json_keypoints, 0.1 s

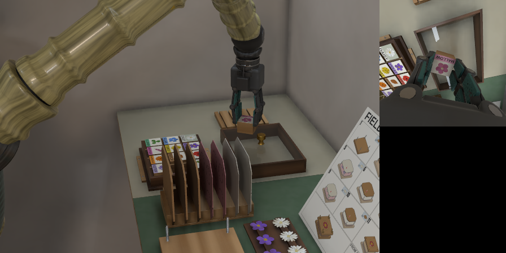R 817 -275 118, 0 0 -100, 37 -93 0, 44. Base. Camera -394 -1237 832, 64 63 -43, 69 -73 -4
{"arm": {"points": [817.4, -275.4, 237.9, 805.4, -245.2, 118.0, 829.1, -305.2, 117.9]}, "base": [0.0, 0.0, 0.000]}

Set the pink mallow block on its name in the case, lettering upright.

{"arm": {"points": [783.4, -268.6, 236.7, 764.4, -247.7, 116.9, 800.0, -289.4, 116.6]}}
